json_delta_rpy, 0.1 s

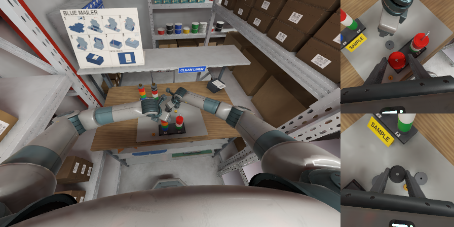R 711 -45 65, 33 27 -91, 63 -78 0, 49. L 544 -3 172, 36 -23 -91, -54 -84 0, 66. Base. Head -5 54. Camera 130 -6 798, 58 -5 -81, -9 -100 0

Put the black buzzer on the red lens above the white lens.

{"right": {"position": {"x": -8.4, "y": -4.3, "z": 19.1}, "rotation": {"roll": 0.0, "pitch": -0.1, "yaw": -0.6}, "grip": 0.34}, "left": {"grip": 0.51}}
